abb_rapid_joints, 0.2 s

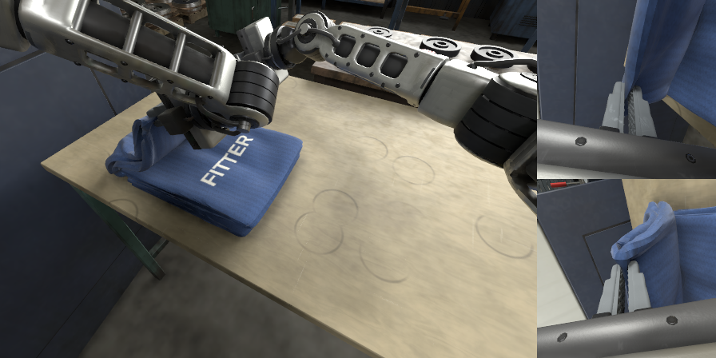R joints 81 11 -80 56 -71 32 56, 657 84 1006, 44 79 -43, -21 -38 -90, 6. L joints 112 12 -122 104 -111 113 54, 478 185 1005, 44 78 -44, -22 -38 -90, 7. Torso joints 385. Base. Head 0 49. Camera 118 0 1255, 66 0 -75, 0 -100 0
T_ROB_R: MoveAbsJ [80.6,11.4,-80.0,55.6,-71.4,32.1,55.5], vmax, fine, tool0;
T_ROB_R: g_MoveTo 6.4;
T_ROB_L: MoveAbsJ [111.5,12.0,-122.2,103.5,-110.6,112.7,54.3], vmax, fine, tool0;
T_ROB_L: g_MoveTo 7.0;
Set_torso [384.9];
Set_base [0.0,0.0,0.0];
Set_head [0.0,48.7];

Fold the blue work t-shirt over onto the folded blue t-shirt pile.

T_ROB_R: MoveAbsJ [80.6,12.8,-80.7,57.5,-72.0,31.7,56.5], vmax, fine, tool0;
T_ROB_R: g_MoveTo 6.6;
T_ROB_L: MoveAbsJ [112.1,10.4,-123.2,103.4,-109.0,111.9,55.7], vmax, fine, tool0;
T_ROB_L: g_MoveTo 6.4;
